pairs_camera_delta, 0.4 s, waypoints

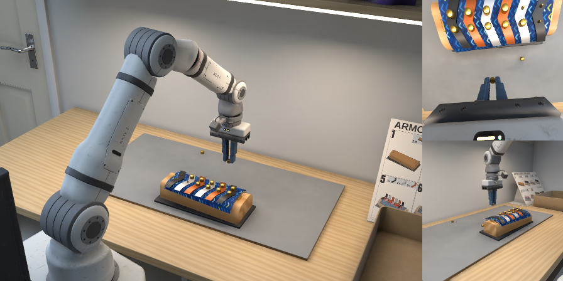R 55 52 1563, -1 88 48, -89 -22 39, 12. Camera 896, 1 -88 -47

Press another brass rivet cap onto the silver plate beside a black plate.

position x=-90 y=+23 z=-67 rotation rx=-0.7 ry=-0.3 rz=+0.3 grip=-12
